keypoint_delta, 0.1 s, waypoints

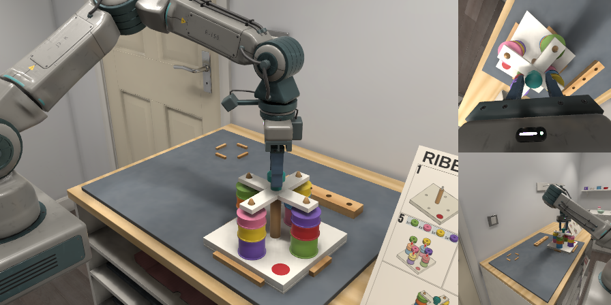R 79 421 782, 0 100 0, 4 0 100, 44. Base. Camera 597, -1 43 90, 100 3 0

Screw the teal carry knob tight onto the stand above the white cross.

R500502499525500504476500496 B500500499
